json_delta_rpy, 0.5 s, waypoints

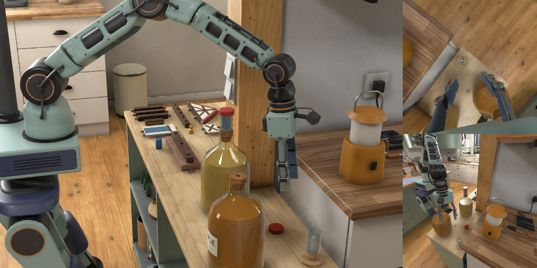R 599 -311 256, 11 -9 -99, -59 -81 1, 68. Base. Camera 38 -1557 946, 24 89 -39, 97 -26 0

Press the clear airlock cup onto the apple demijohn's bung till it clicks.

{"arm": {"position": {"x": 67.9, "y": -13.4, "z": -84.8}, "rotation": {"roll": -3.6, "pitch": -5.8, "yaw": -4.1}}}
